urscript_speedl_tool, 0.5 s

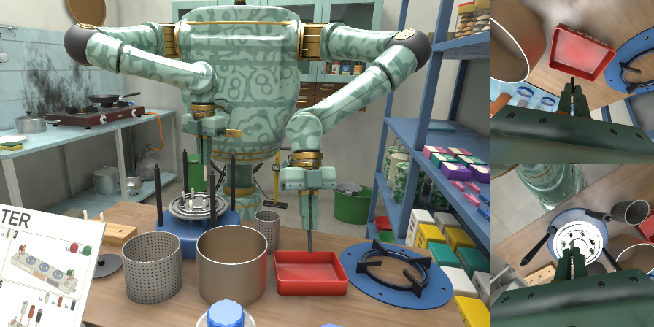R -106 246 802, 1 100 0, 84 -1 -54, 7. L 144 320 588, 4 92 -39, 99 2 13, 6. Base. Camera 463, 1 30 95, 100 -2 0

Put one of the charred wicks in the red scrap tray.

speedl(in_tool([0.000, 0.000, 0.000, 0.00, 0.00, 0.00]), a=5) # right
rq_move(254) # right
speedl(in_tool([-0.010, 0.010, 0.011, -0.01, -0.02, 0.01]), a=5) # left
rq_move(255) # left
set_base([0.000, 0.000, 0.000])
